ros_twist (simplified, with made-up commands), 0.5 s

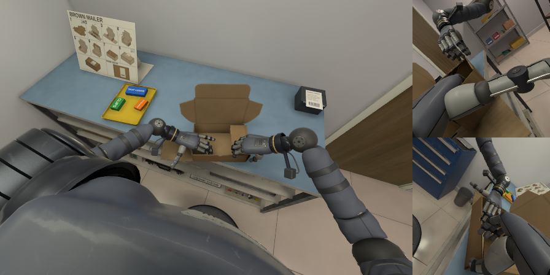R 392 5 886, -2 14 -99, -18 97 14, 48, tips 15 15 124, 21 78 125, 4 78 125, -12 79 121, -27 81 109. L 366 191 791, 9 -41 -91, -17 89 -42, 85, tips 122 -2 32, 15 -99 125, 3 -104 126, -12 -99 122, -40 -123 85. Base. Head 26 60. Camera 108 29 1465, 45 22 -87, 44 -90 0

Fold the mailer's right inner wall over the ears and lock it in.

right_twist: {linear: {x: 0.010, y: -0.019, z: 0.017}, angular: {x: 0.26, y: 0.06, z: 0.02}}
right_gripper: {position: 0.048}
right_thumb: {thumb_x: 0.000, thumb_y: 0.000, thumb_z: 0.000}
right_index: {index_x: 0.000, index_y: 0.000, index_z: 0.000}
right_middle: {middle_x: 0.000, middle_y: 0.000, middle_z: 0.000}
right_ring: {ring_x: 0.000, ring_y: 0.000, ring_z: 0.000}
right_little: {little_x: 0.000, little_y: 0.000, little_z: 0.000}
left_twist: {linear: {x: 0.000, y: 0.000, z: 0.000}, angular: {x: 0.00, y: 0.00, z: 0.00}}
left_gripper: {position: 0.070}
left_thumb: {thumb_x: 0.000, thumb_y: 0.000, thumb_z: 0.000}
left_index: {index_x: 0.000, index_y: 0.000, index_z: 0.000}
left_middle: {middle_x: 0.000, middle_y: 0.000, middle_z: 0.000}
left_ring: {ring_x: 0.000, ring_y: 0.000, ring_z: 0.000}
left_little: {little_x: 0.000, little_y: 0.000, little_z: 0.000}
cmd_vel: {linear: {x: 0.000, y: 0.000}, angular: {z: 0.000}}
head: {pan: 0.00, tilt: 0.00}
